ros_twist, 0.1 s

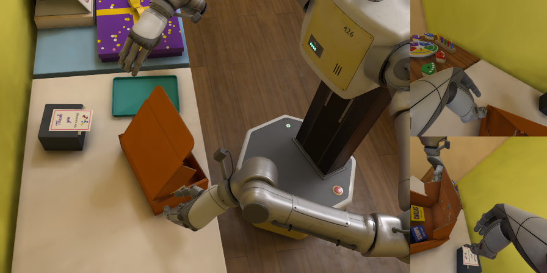R 656 -155 245, 48 5 -87, 66 63 41, 28, tips 15 29 134, 24 73 135, 7 73 135, -11 73 131. L 715 194 144, 26 -67 -70, -86 -49 15, 15, tips 15 -29 134, 16 -73 135, 7 -47 80, -11 -44 71. Base. Camera 870 545 1016, -30 -46 -84, -88 47 5

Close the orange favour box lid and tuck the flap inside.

right_twist: {linear: {x: -0.008, y: 0.037, z: 0.045}, angular: {x: -0.52, y: -0.10, z: 0.50}}
right_gripper: {position: 0.028}
right_thumb: {thumb_x: 0.000, thumb_y: 0.000, thumb_z: 0.000}
right_index: {index_x: 0.000, index_y: 0.000, index_z: 0.000}
right_middle: {middle_x: 0.000, middle_y: 0.000, middle_z: 0.000}
right_ring: {ring_x: 0.000, ring_y: 0.000, ring_z: 0.000}
left_twist: {linear: {x: 0.054, y: -0.021, z: 0.007}, angular: {x: -0.06, y: 0.09, z: -0.14}}
left_gripper: {position: 0.015}
left_thumb: {thumb_x: 0.000, thumb_y: 0.000, thumb_z: 0.000}
left_index: {index_x: 0.000, index_y: 0.000, index_z: 0.000}
left_middle: {middle_x: 0.000, middle_y: 0.000, middle_z: 0.000}
left_ring: {ring_x: 0.000, ring_y: 0.000, ring_z: 0.000}
cmd_vel: {linear: {x: 0.000, y: 0.000}, angular: {z: 0.00}}
